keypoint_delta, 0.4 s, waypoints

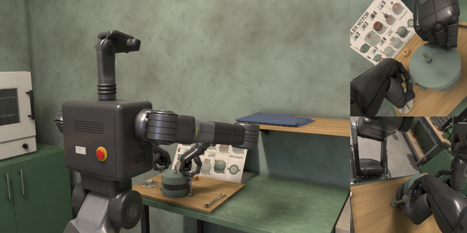R 55 490 1459, 1 100 0, -99 1 -13, 1, tips 17 34 106, 20 57 107, 7 43 71, -10 40 63, -21 39 57. L -74 490 1548, -1 100 0, -77 -1 -64, 1, tips 18 -34 105, 19 -57 107, 7 -43 71, -10 -40 63, -21 -40 57. Base. Camera 595, 0 15 99, 100 2 0

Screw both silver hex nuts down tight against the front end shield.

R503500499491500490505500514t502509496i501490494m500500496r500500496l500500497 L501498500502500514502500486t501490496i502510495m500500495r500500497l500499497 B500500500
